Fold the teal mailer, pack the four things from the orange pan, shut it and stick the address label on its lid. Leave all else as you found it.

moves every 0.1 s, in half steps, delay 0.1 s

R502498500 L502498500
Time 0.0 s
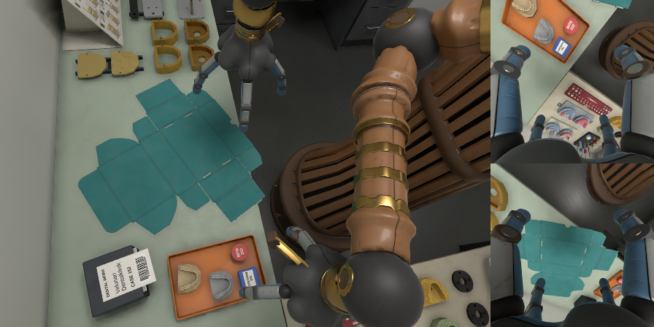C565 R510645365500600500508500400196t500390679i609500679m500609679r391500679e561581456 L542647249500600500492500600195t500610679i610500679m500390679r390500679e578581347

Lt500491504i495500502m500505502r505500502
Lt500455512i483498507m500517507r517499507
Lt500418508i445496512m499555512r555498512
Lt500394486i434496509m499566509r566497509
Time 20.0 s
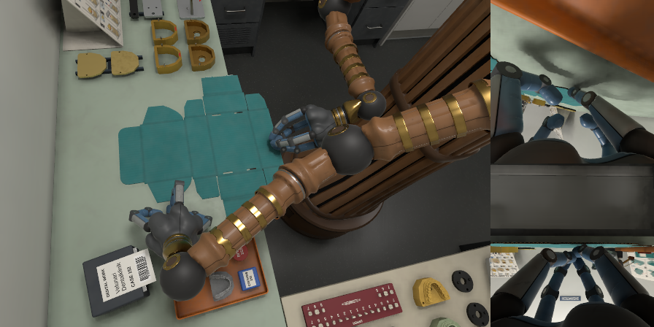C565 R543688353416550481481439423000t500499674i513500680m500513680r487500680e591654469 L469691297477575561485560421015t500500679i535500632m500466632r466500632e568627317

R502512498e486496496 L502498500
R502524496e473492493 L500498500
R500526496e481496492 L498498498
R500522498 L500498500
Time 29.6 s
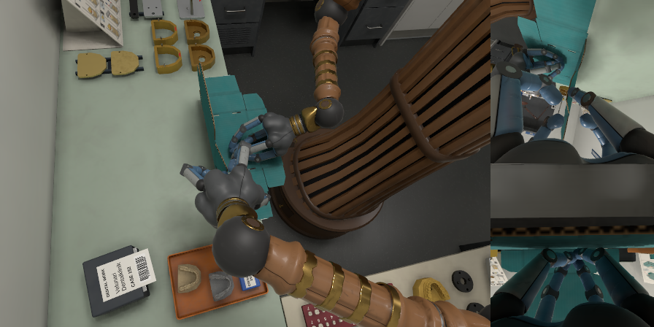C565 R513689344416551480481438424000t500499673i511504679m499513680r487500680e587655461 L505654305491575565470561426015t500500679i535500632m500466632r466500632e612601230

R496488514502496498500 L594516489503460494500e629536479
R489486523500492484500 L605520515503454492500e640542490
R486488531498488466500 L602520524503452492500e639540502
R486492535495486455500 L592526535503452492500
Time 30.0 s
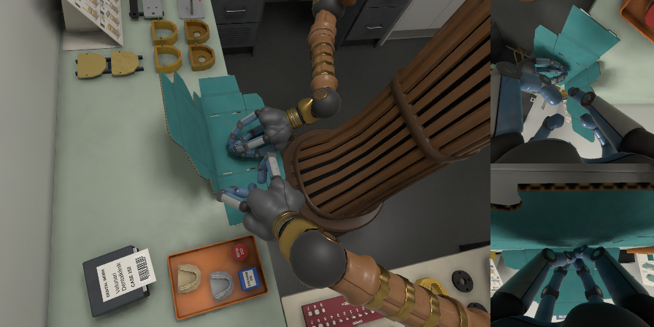C565 R511688348425562475477441423000t500498674i513503680m499512680r487500680e583652468 L526658305473575561499563422015t500500679i535500632m500466632r466500632e643610228

R484494532494486451500 L581532544503452490500e608536523
R484496530496486449500 L568536554503452490500e585536530
R485496528496486449500 L557540563505450491500e571554549
R485498528494484449500 L548544570505450491500e559568563
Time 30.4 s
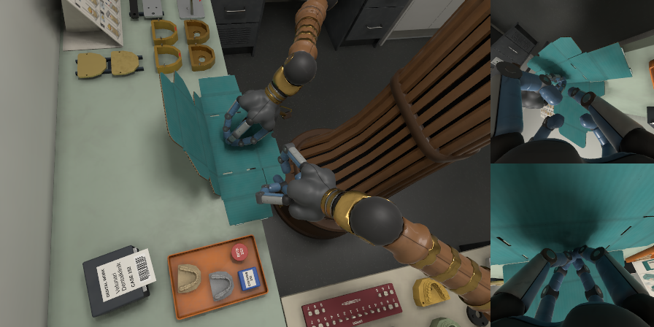C565 R508688354455583467464449422000t500498674i513503680m499512680r487500680e576647474 L540666316456575549532565431015t500500679i535500632m500466632r466500632e665620236

R486498531494484449500 L544544574503450490500e536554555
R484496530494486451500 L543544578503450490500e515540542
R484498530494486451500 L541544577503450490500e501540542
R485502528496486453500 L535548579503450490500e482548548
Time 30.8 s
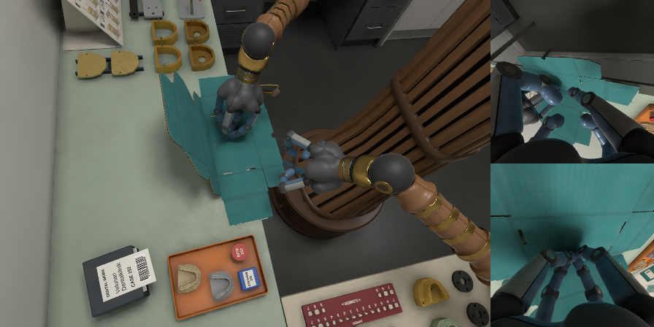C565 R506688360492591460456461419000t500498674i513503680m499512680r487500680e565640476 L549676332445577533560564451015t500500679i535500632m500466632r466500632e671631247

R487504527495486457500 L529550582503450490500e459556556
R492510517495492471500 L514552586501454492500e435560559
R497516510497496488500 L500552589501460492500e414556562
R502516504 L493552590501464492500e405554567
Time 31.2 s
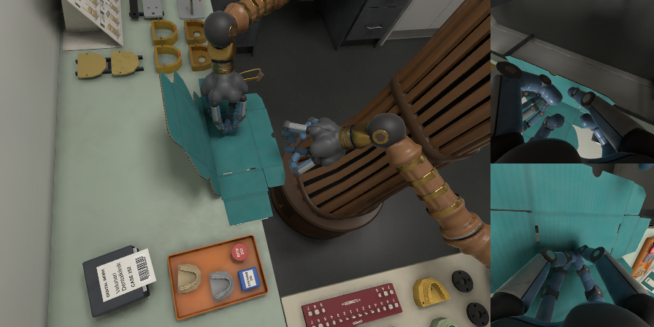C565 R504689364514590458454468417000t500499674i513503680m499512680r488501679e559635475 L552688350442580515576560477015t500500679i535500632m500466632r466500632e659643260

R504514502 L490552587501466494500e407550573
L474542563500474496500e416536561
L456526535500484496500e429518540
L454512513e451506522
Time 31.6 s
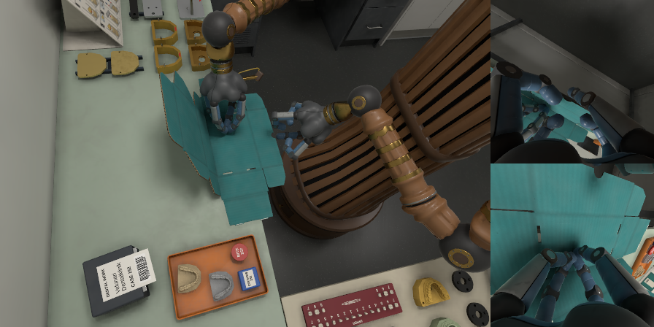C565 R504689364514590458454468417000t500499673i513503680m500513680r488502679e559635475 L546697364443582504582557493015t500500679i535500632m500466632r466500632e641651273

L468502502
L482498496502500502500
hold
hold
